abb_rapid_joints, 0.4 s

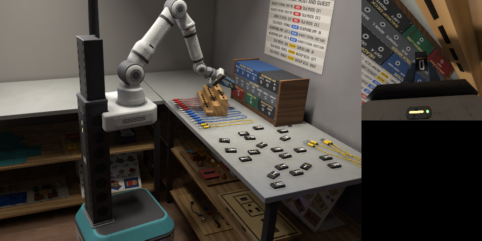R joints -2 34 125 19 -41 -60, 678 -22 164, 86 -18 -47, -24 67 -70, 31. Torso joints 519. Base. Camera -636 -1766 796, 46 81 -38, 88 -48 3
MoveAbsJ [-2.4,33.9,124.5,18.8,-41.1,-60.0], vmax, fine, tool0;
g_MoveTo 30.8;
Set_torso [518.7];
Set_base [0.0,0.0,0.0];

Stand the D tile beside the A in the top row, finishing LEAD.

MoveAbsJ [-18.4,34.4,120.0,50.2,-44.7,-39.6], vmax, fine, tool0;
g_MoveTo 21.7;
